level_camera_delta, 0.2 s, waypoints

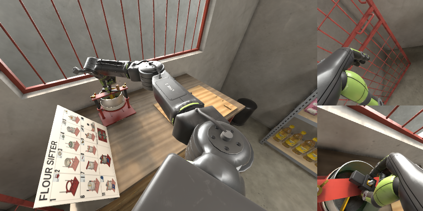R -312 417 615, 0 100 1, -4 -1 100, 12, tips 15 28 124, 15 65 125, 7 44 63, -10 42 56, -22 41 51. L -484 225 -169, -1 100 1, 91 1 -41, 96, tips 15 12 123, 21 -106 124, 4 -106 125, -13 -107 122, -28 -104 102. Base. Head -56 42. Camera 641, 0 67 74, 100 0 0

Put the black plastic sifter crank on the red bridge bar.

R501504501499500500488t501505499i501496499m500500500r500499501l500500500 L499500500 B500500500 E500500
